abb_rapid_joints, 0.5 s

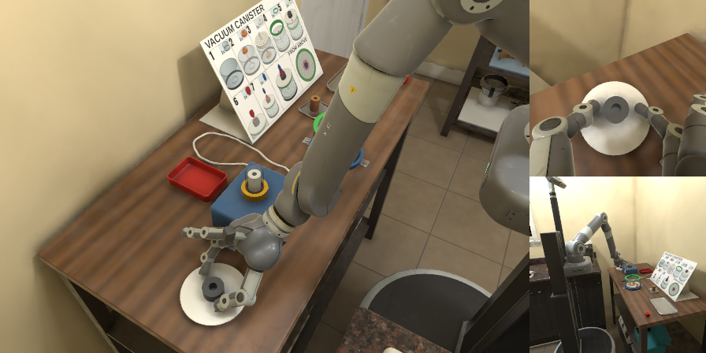R joints -41 50 -2 114 147 37 -91, 537 458 38, 42 59 -69, 84 -55 3, 58, tips 0 -42 176, 30 122 160, 0 39 178, -30 124 157. Torso joints 857. Base. Camera 246 751 776, 35 -59 -73, -86 -51 0
MoveAbsJ [-41.4,50.5,-2.5,114.1,147.2,37.4,-91.5], vmax, fine, tool0;
g_MoveTo 58.3;
Set_thumb [0.0,-42.2,175.7];
Set_index [30.3,121.9,159.6];
Set_middle [0.0,39.4,177.9];
Set_ring [-30.3,124.3,157.1];
Set_torso [856.9];
Set_base [0.0,0.0,0.0];

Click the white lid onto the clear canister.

MoveAbsJ [-41.5,50.5,-2.6,114.2,147.3,37.4,-91.5], vmax, fine, tool0;
g_MoveTo 34.2;
Set_thumb [0.0,-30.2,175.7];
Set_index [30.3,124.9,156.6];
Set_middle [0.0,27.4,177.9];
Set_ring [-30.3,123.8,156.8];
